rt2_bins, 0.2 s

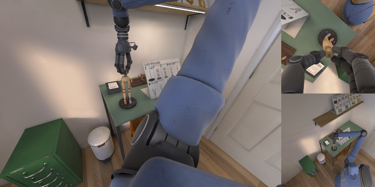R 356 -618 260, 1 2 -100, 15 99 3, 16, tips 0 -19 176, 15 19 178, -15 19 178. Base. Head -72 32. Camera 79 -92 459, 26 -80 -53, -95 -31 0

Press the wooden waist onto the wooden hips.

0 128 128 128 128 128 128 254 128 128 128 128 128 128 128 128 128 128 128 128 128 128
